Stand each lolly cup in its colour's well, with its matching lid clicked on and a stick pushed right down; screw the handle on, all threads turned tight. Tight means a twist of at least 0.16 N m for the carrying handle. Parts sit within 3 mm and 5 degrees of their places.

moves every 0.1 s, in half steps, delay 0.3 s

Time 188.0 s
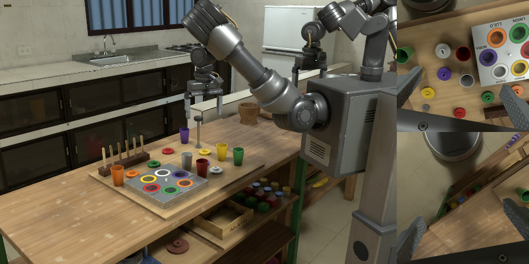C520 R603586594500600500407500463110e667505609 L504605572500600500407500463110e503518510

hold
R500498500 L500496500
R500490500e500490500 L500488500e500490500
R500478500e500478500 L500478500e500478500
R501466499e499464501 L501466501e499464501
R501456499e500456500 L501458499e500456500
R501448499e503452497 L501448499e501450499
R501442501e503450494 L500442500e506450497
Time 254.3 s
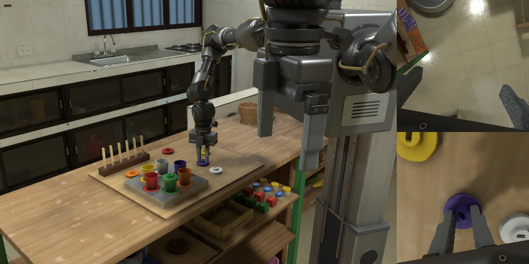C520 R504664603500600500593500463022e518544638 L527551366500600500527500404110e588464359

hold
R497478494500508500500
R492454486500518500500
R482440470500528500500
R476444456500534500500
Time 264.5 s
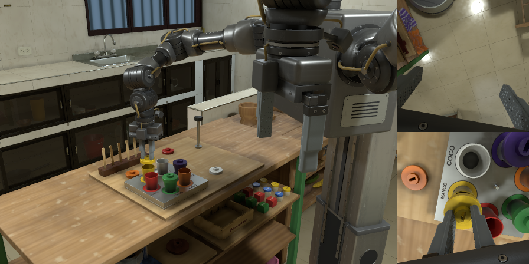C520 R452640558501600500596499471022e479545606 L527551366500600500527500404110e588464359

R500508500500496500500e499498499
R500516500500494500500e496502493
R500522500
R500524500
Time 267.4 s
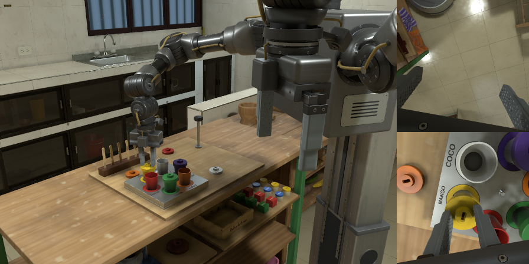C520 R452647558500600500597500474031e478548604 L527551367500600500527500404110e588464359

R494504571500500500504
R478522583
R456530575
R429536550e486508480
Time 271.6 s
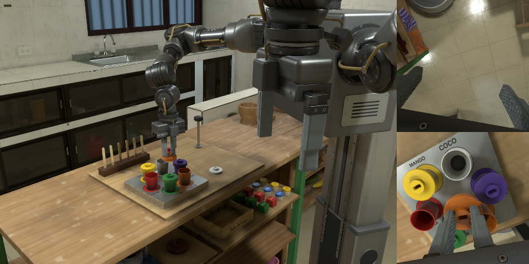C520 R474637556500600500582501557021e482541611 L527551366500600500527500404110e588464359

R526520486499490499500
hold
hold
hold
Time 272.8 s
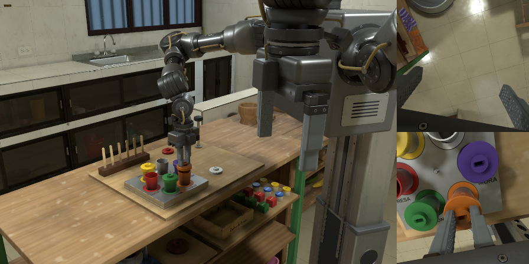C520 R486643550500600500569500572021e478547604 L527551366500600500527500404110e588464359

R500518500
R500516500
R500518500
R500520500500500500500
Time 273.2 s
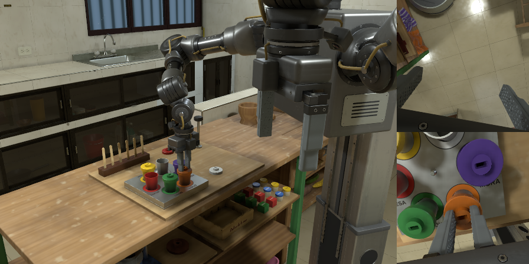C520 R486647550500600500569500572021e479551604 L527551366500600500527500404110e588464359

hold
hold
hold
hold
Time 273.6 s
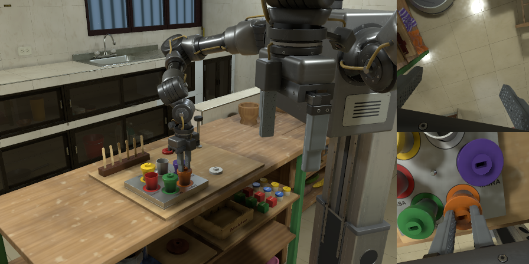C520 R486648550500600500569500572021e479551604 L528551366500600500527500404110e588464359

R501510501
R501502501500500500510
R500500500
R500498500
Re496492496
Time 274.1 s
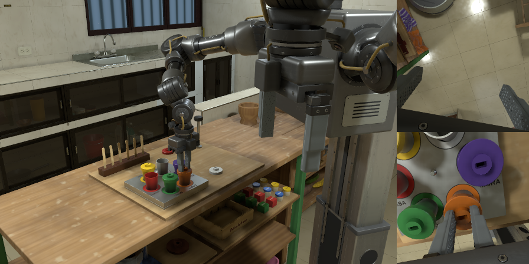C520 R486648550500600500569500572021e479551604 L527551366500600500527500404110e588464359

hold
hold
hold
hold
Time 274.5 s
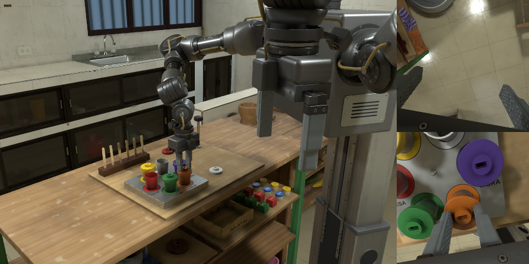C520 R486647550500600500569500572031e478550603 L527551366500600500527500404110e588464359

hold
hold
hold
R504480504
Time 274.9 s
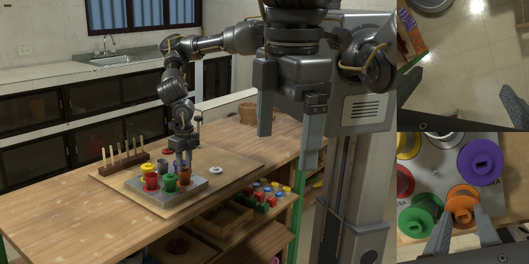C520 R486647550500600500569500572031e478550603 L527551366500600500527500404110e588464359

R511466514
R529472536
R551494557500500500503
R565514574
R567526580500500500504
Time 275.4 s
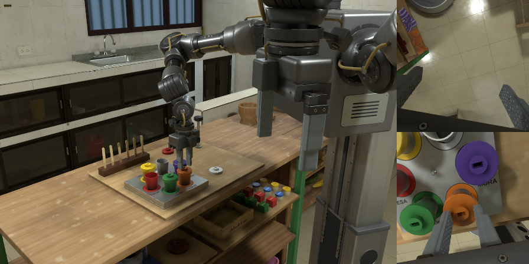C520 R486645550500600500569500572031e478548605 L527551366500600500527500404110e588464359

R570532583
R570534580
R569536578
R566538575
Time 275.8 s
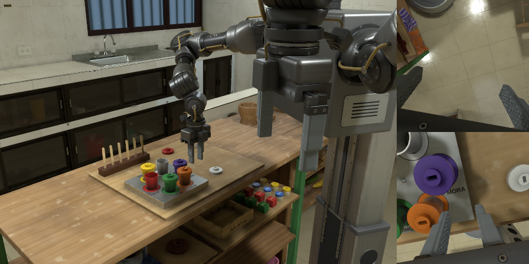C520 R498645563500600500569500572035e489548618 L527551366500600500527500404110e588464359

R555538561
R536534543
R518522521
R504508507
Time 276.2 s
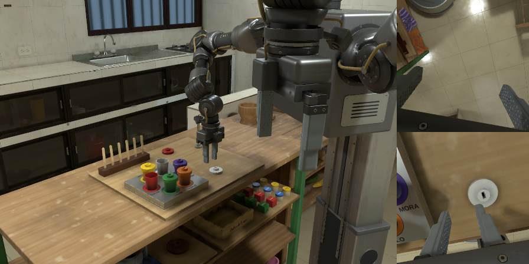C520 R512652579500600500569500572035e508548632 L527551366500600500527500404110e588464359

hold
hold
hold
R499504499
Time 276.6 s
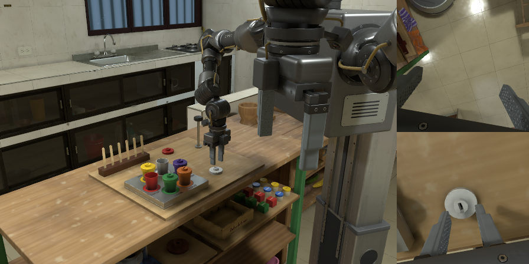C520 R517657585500600500569500572035e514548636 L527551367500600500527500404110e588464359

R494510497
R494520497
R497530497
R501530501
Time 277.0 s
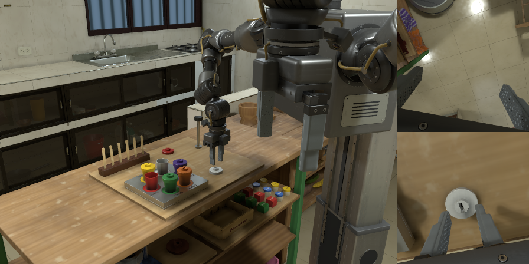C520 R517657585500600500569500572035e514548635 L527551366500600500527500404110e588464359

R501526501500500500478e486512489
R501516501e489506491
R499508499
R499504499
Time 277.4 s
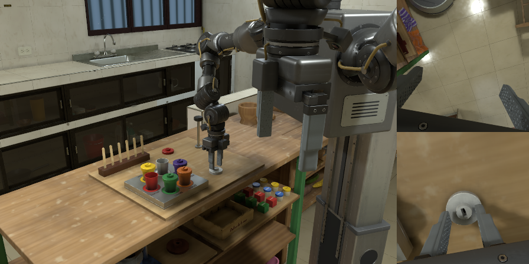C520 R516662584500600500569500572035e512551634 L527551366500600500527500404110e588464359

hold
hold
R500504500499500499490
hold
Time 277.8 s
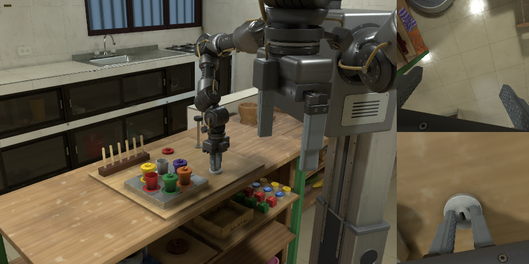C520 R516664584500600500569500572021e510552633 L527551366500600500527500404110e588464359

hold
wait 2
R496482499500492500500
R489460500500480500500
R477448503500470500500
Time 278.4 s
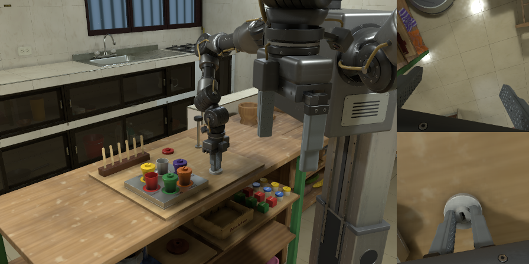C520 R516664584500600500569500572021e511551633 L527551366500600500527500404110e588464359

R466452505500464500500
R455462505500460500500
R446470505500458500500
R442476507501458499500
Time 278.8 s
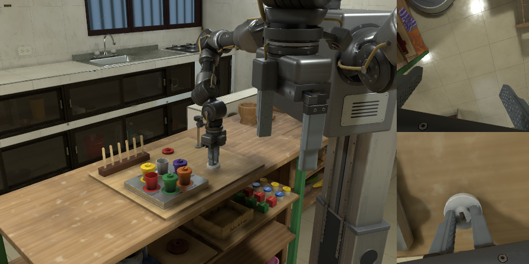C520 R513657585500600500558500582021e512548635 L527551367500600500527500404110e588464359

R442480507501460501500
R442480501501460501500
R445482498500460500500
R442480493500458500500
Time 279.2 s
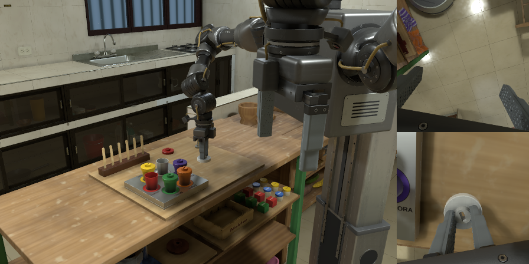C520 R502651586500600500532500595021e512544635 L527551366500600500527500404110e588464359

R442480490500460500500
R442480484500460500500
R445480481500460500500
R446480477501458501500e462494476
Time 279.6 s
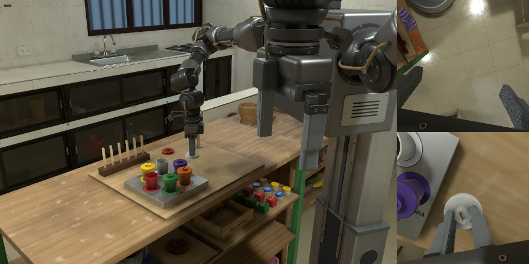C520 R491647585500600500504500600021e509542634 L527551366500600500527500404110e588464359

R449480474501458501500e459490473
R451480470500460500500
R452482469500460500500
R452484466500460500500
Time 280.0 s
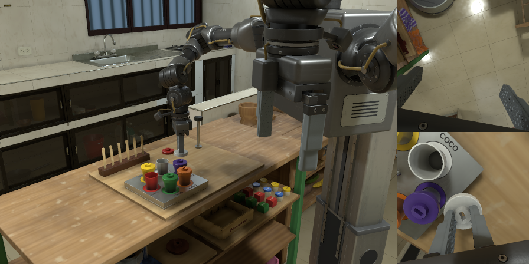C520 R480643582500600500476500597021e502542630 L527551367500600500527500404110e588464359

R455486466500460500500
R458494466500468500500
R462502470500476500500
R476506481500486500500
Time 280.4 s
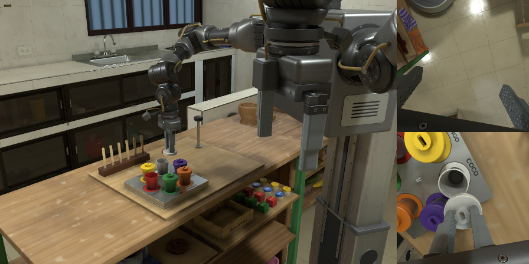C520 R470640575500600500450500587021e494541624 L527551366500600500527500404110e588464359

R490502493
hold
hold
R501500501
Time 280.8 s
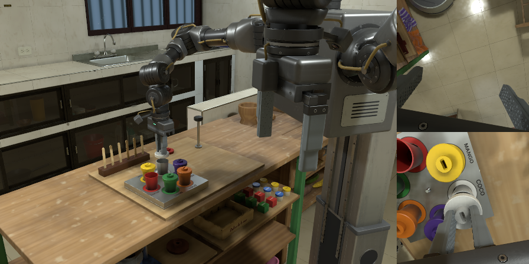C520 R464640570500600500438500578021e488541618 L527551366500600500527500404110e588464359

hold
R500502500
R501508499500498500500
R503516500
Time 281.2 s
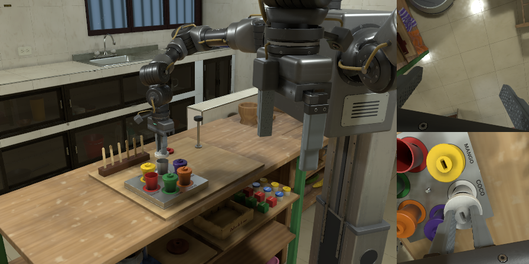C520 R464640570500600500438500578021e488541618 L527551367500600500527500404110e588464359

R501522501500498500500
R501524501
R500524500
R500522500
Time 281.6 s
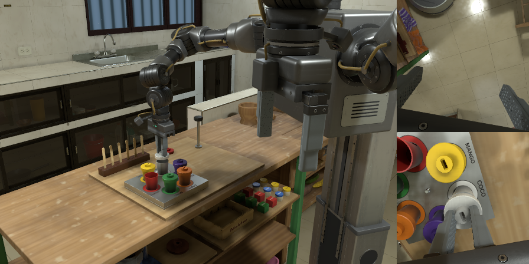C520 R464642570500600500437500578021e488542618 L527551366500600500527500404110e588464359

R500518500
R501516499
R500516500
R501520501
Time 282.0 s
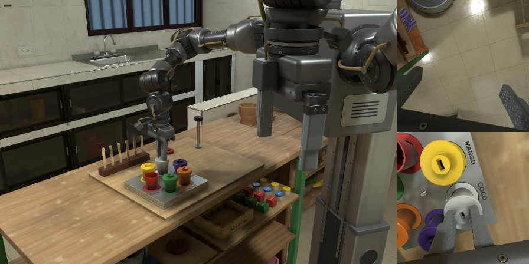C520 R464646571500600500437500577021e487544617 L527551366500600500527500404110e588464359

R501520501
hold
hold
R501508501500496497500
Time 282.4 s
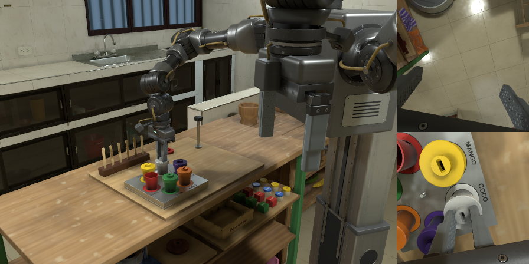C520 R464647570499600500436499577021e487545616 L527551366500600500527500404110e588464359

R501500501500492497510
R501496501
hold
hold
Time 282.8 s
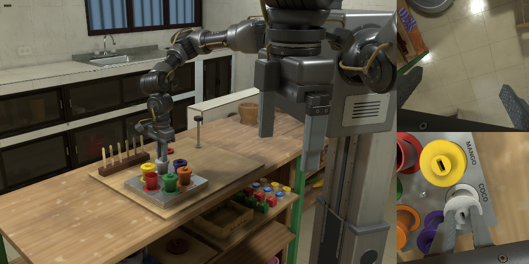C520 R464647570500600500435500576021e487545616 L527551366500600500527500404110e588464359

R501496499
hold
hold
hold
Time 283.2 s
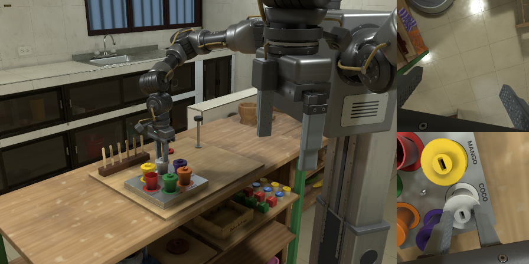C520 R464647571500600500434500575031e487545616 L527551367500600500527500404110e588464359

hold
hold
hold
R501480507
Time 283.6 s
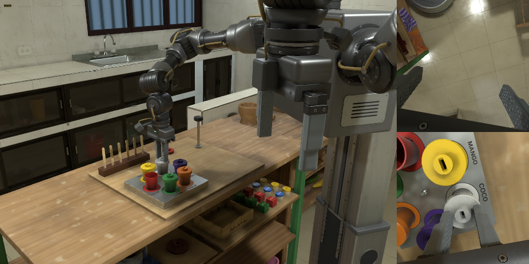C520 R464647570500600500434500575031e487545616 L527551366500600500527500404110e588464359

R501464521
R500470554499504501500
R502492588500506500503
R502512610500506500500
R501522617500506500504
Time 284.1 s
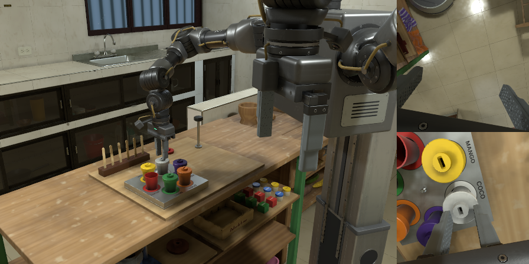C520 R464643572500600500434500575031e489543618 L527551366500600500527500404110e588464359

R501528617500508500500e548490537
R501528617500508500500
R498526615501506501500
R502526616501506501500
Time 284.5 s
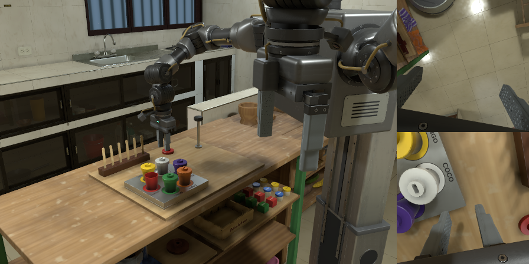C520 R465644591500600500437500578035e500541628 L527551367500600500527500404110e588464359

R502528616500508500500
R501530612500508500500
R498534589
R498534564501502501500
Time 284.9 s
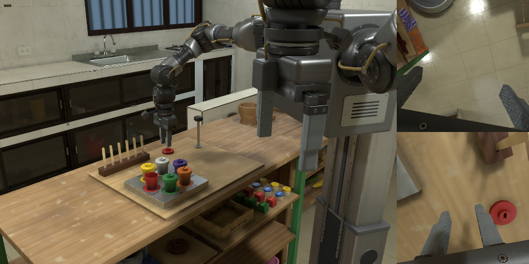C520 R465650614500600500441500581035e507540633 L527551366500600500527500404110e588464359

R498522533
hold
hold
R503498500
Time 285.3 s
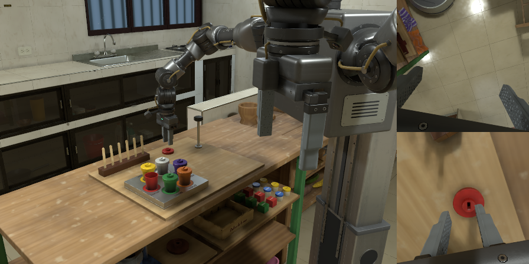C520 R465656633500600500444501583035e509543634 L527551367500600500527500404110e588464359

hold
R500510500
R497528497
R497538494
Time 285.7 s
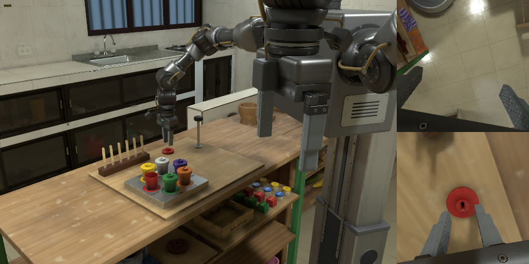C520 R465657635500600500444500583035e509543633 L527551366500600500527500404110e588464359

R499534496
R501522499500502500478
R500512500
R501506501
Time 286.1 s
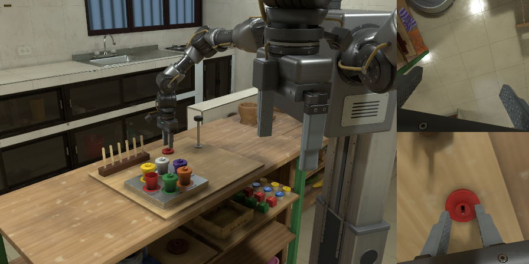C520 R465661634500600500444500583035e507546632 L527551367500600500527500404110e588464359

hold
hold
hold
hold
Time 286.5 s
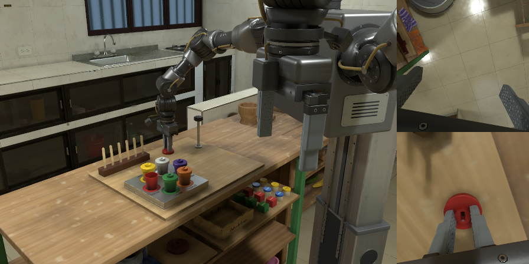C520 R465664634500600500445500583022e505547631 L527551366500600500527500404110e588464359

hold
R500474494500496500500
R499446484500494500500
R496428456500492500500
R498430426500490500500
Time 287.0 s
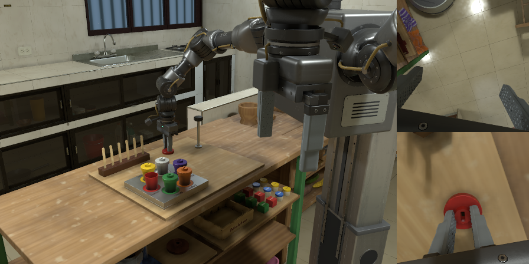C520 R465664634500600500445500583022e505547631 L527551366500600500527500404110e588464359

R495442401500488500500
R492458390500488500500
R489470387499488499500e461496477
R491476385499488499500e455496471
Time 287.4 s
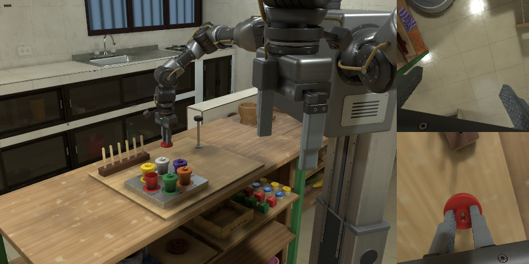C520 R464651624499600500439499580022e509541634 L527551367500600500527500404110e588464359

R491476385499488499500e449498466
R492476387500488500500e448504461
R492474384500488500500e441500454
R492476384500488500500
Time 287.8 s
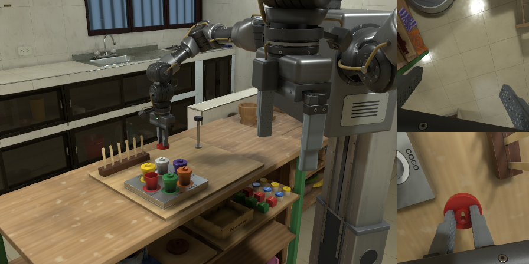C520 R462645601500600500433500574022e504540631 L527551366500600500527500404110e588464359

R491476385500486500500
R491476385499486499500
R492476384499488499500
R492476384500488500500
